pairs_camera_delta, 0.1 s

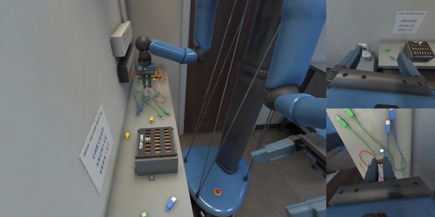R -88 -129 911, 3 80 60, -100 3 1, 17. L 182 118 268, -89 40 22, 2 -46 89, 94. Base. Camera 552, -3 -80 -59

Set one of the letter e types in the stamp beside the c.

R: position x=+7 y=+30 z=-45 rotation rx=-0.6 ry=-2.2 rz=-1.9 grip=-4 | L: position x=+0 y=+0 z=+0 | base forward=+0 left=+0 turn_left=+0.0
